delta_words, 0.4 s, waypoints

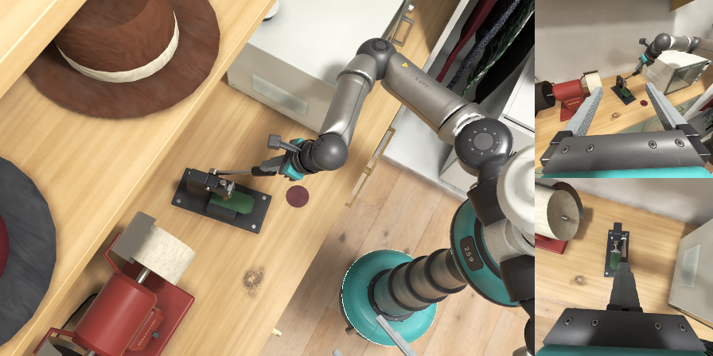R 6 1068 402, -53 83 19, 33 0 94, 0. L 164 874 20, -54 31 78, 80 -10 59, 80. Camera 1397, 1 94 33, 100 -1 0

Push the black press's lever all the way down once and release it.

R left 36 up 27 away 13 tipright 1 L right 0
